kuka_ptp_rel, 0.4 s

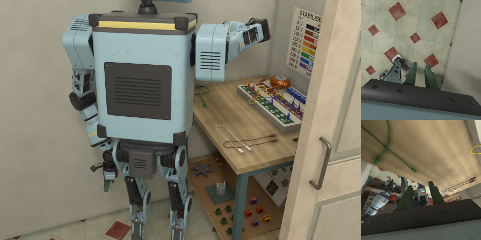R joints 101 33 -110 79 -62 92 -132, 437 -212 971, -50 5 -86, -11 -99 1, 40. L joints 31 25 -123 63 29 -41 33, 36 288 473, -16 21 -97, 88 47 -4, 20. Torso joints 508. Base. Camera -1187 -368 1682, 84 17 -52, 19 -98 -2

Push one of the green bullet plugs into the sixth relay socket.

R: PTP_REL {A1 -0.27, A2 -0.60, A3 0.01, A4 -1.25, A5 0.11, A6 0.31, A7 -0.57}
L: PTP_REL {A1 0.17, A2 -0.07, A3 -0.04, A4 -0.20, A5 0.63, A6 0.18, A7 -0.55}
SET_base({forward -3.4, left 0.2, turn_left -0.24})
